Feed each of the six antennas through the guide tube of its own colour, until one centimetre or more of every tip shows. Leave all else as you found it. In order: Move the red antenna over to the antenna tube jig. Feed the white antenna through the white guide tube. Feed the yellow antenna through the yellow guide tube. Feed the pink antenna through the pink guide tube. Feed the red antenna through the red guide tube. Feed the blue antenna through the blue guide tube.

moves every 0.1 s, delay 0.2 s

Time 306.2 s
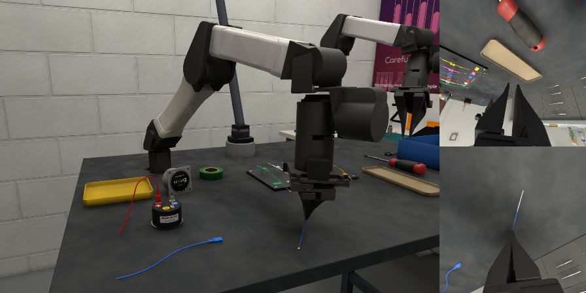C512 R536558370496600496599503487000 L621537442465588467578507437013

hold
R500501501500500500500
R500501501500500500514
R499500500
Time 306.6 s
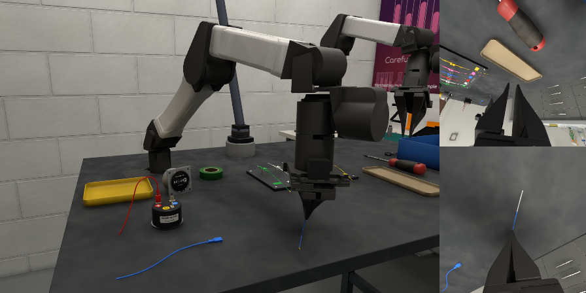C512 R536558370496600496599503487000 L621537442465588467578507437013

hold
hold
hold
hold
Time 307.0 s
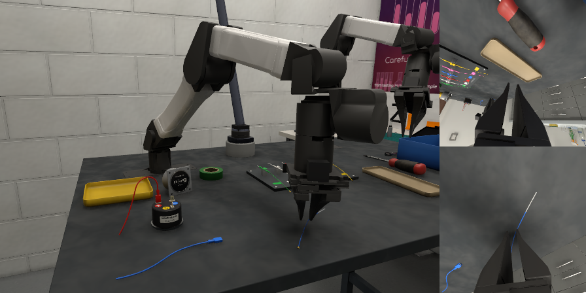C512 R536559370496600496599503487014 L621537442465588467578507437013

hold
hold
hold
hold
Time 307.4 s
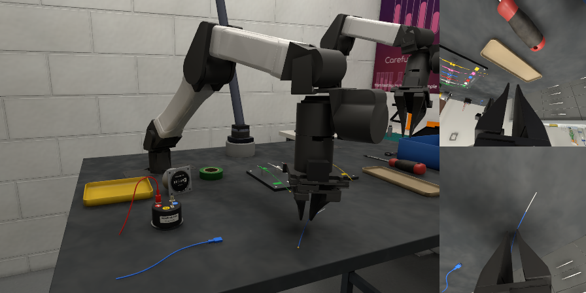C512 R536559370496600496599503487014 L621537442465588467578507437013

hold
R497499504503501499492
R493499508507503499500
R487500515513505498500
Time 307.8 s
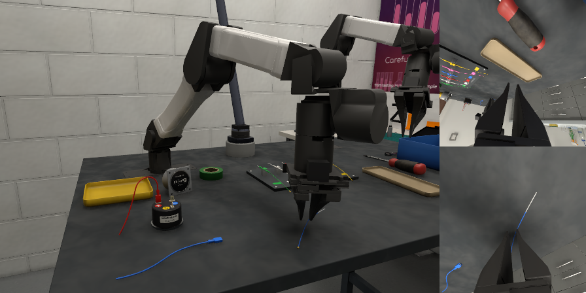C512 R536559370496600497599503487010 L621537442465588467578507437013

R483499519516507497497
R482499522519508496500
R482498522519507496506
R482498522519507495500
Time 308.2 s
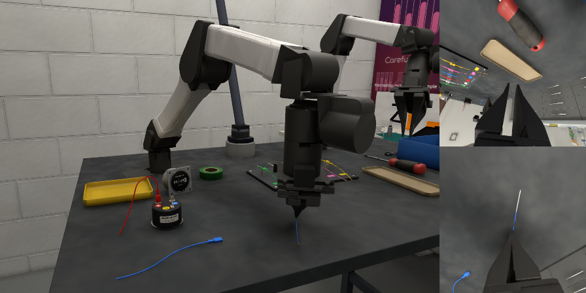C512 R531559376500599513598503480000 L621537442465588467578507437013

R482498520518507495500
R486501516514506496500
R490505511510504497500
R495507507
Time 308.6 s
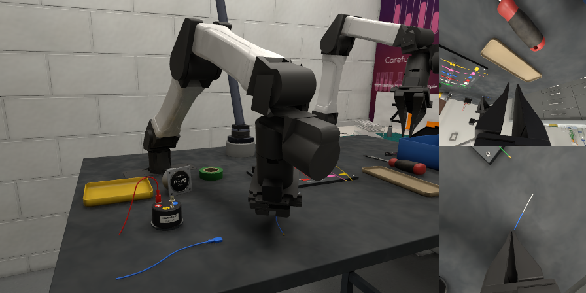C512 R525559384508593536596503472002 L621537442465588467578507437013

R498507504
R500505501501500500500
R500504500501500500512
hold
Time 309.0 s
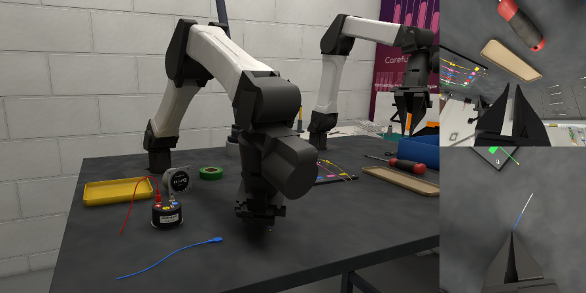C512 R523560386511590542595503469002 L621537442465588467578507437013

hold
hold
R498503500
R498500500
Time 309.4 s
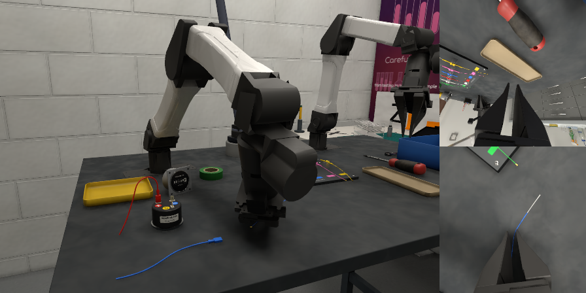C512 R523561386512590542595502469014 L621537442465588467578507437013

R498497500498500502500
R498494499495502503500
R498492499491505504500
R498493498487508505500
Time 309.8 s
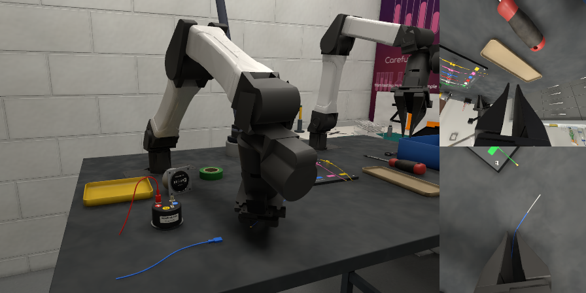C512 R523560386511591541595503469014 L621537442465588467578507437013

R498494498484510506500
R498495497483511507500
R497496497484511508500
R496496498484511509500
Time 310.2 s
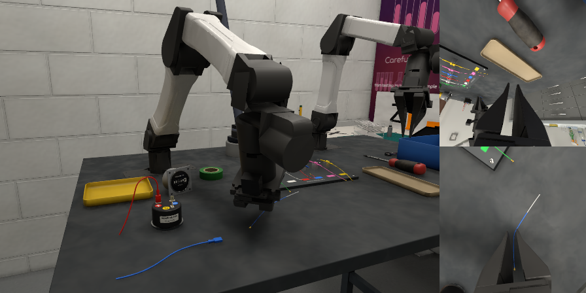C512 R522557386508597524591503459014 L621537442465588467578507437013

R496495499485511509500
R497495499487509508500
R498497499491507506500
R499498499495504504500
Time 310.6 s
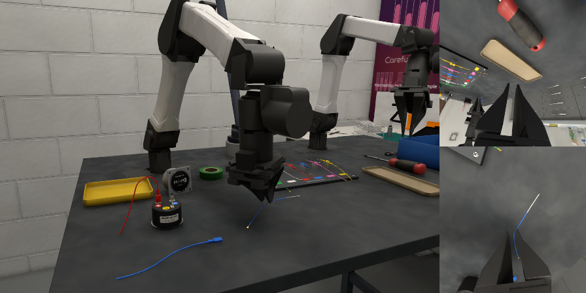C512 R521556385499600503584503446014 L621537442465588467578507437013

R500499500
hold
hold
hold
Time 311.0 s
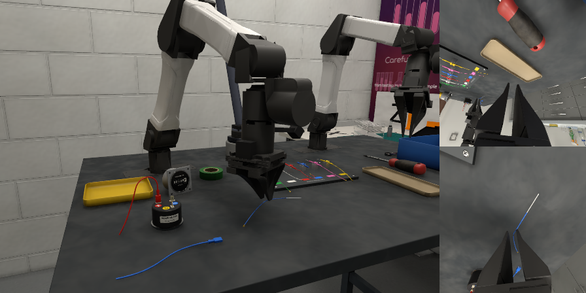C512 R521555384494600498581503442014 L621537442465588467578507437013

hold
hold
hold
hold
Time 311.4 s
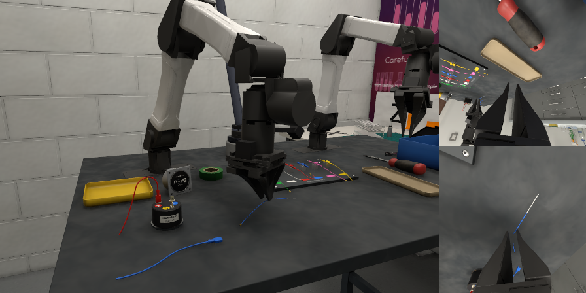C512 R521555384494600498581503442014 L621537442465588467578507437013

R500499500499500500500
R500500500499496501500
R500502501499492501500
R500505501499487502500
